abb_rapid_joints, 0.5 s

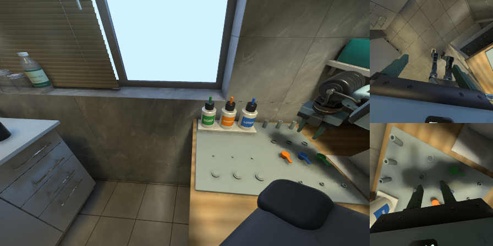R joints 131 113 -88 107 -104 99 -99, 275 -680 115, 1 -23 -97, -100 -2 0, 42. L joints 15 135 54 113 141 -95 53, 363 236 351, 0 0 -100, 0 -100 0, 110. Torso joints 341. Base. Head -33 36. Camera 209 -47 457, 68 -44 -59, -54 -84 0
T_ROB_R: MoveAbsJ [131.1,112.6,-88.1,106.8,-103.9,99.2,-99.2], vmax, fine, tool0;
T_ROB_R: g_MoveTo 42.1;
T_ROB_L: MoveAbsJ [14.9,135.4,53.6,112.6,140.8,-94.5,53.4], vmax, fine, tool0;
T_ROB_L: g_MoveTo 110.0;
Set_torso [341.3];
Set_base [0.0,0.0,0.0];
Set_head [-32.9,36.5];

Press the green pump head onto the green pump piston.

T_ROB_R: MoveAbsJ [131.5,129.6,-92.3,113.6,-107.5,85.8,-129.8], vmax, fine, tool0;
T_ROB_L: MoveAbsJ [15.1,135.5,53.6,112.5,140.9,-94.6,53.3], vmax, fine, tool0;
Set_torso [340.0];
Set_base [0.1,0.0,0.0];
